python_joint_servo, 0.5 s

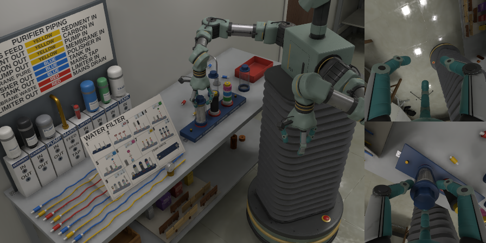R joints 95 34 -97 99 -120 103 -1, 510 -155 964, 1 0 -100, -83 -56 -1, 51, tips 0 -35 146, 28 17 145, -29 16 145. L joints 131 79 -104 115 -127 141 -67, 346 435 1121, 1 0 -100, 64 -77 1, 69, tips 0 43 147, 37 -21 147, -37 -21 147. Torso joints 375. Base. Camera 972 1310 2017, -19 -77 -60, -96 29 -6
right.servo_j([1.653, 0.591, -1.685, 1.734, -2.086, 1.793, -0.013])
right.gripper.move(0.051)
right.move_thumb(0.000, -0.035, 0.146)
right.move_index(0.028, 0.017, 0.145)
right.move_middle(-0.029, 0.016, 0.145)
left.servo_j([2.283, 1.383, -1.823, 2.009, -2.211, 2.458, -1.161])
left.gripper.move(0.069)
left.move_thumb(0.000, 0.043, 0.147)
left.move_index(0.037, -0.021, 0.147)
left.move_middle(-0.037, -0.021, 0.147)
torso.move(0.375)
base.move(0.000, 0.000, 0.000)

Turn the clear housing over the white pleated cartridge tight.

right.servo_j([1.556, 0.588, -1.537, 1.728, -2.234, 1.957, 1.125])
right.gripper.move(0.037)
right.move_thumb(0.000, -0.015, 0.139)
right.move_index(0.007, 0.002, 0.135)
right.move_middle(-0.006, 0.004, 0.135)
left.servo_j([2.283, 1.381, -1.822, 2.011, -2.210, 2.458, -1.158])
left.gripper.move(0.070)
left.move_index(0.037, -0.022, 0.147)
left.move_middle(-0.037, -0.022, 0.147)
